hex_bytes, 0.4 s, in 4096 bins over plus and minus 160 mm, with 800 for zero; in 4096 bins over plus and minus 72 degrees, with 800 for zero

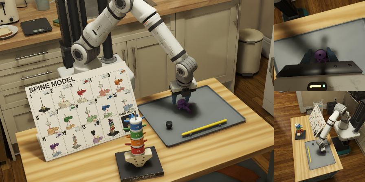R 140 1021 1489, -8 95 31, 97 0 24, 51. Base. Camera 1893, -3 54 84, 100 6 0

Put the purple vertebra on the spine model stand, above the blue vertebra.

7EE7FD829800800800883800800800
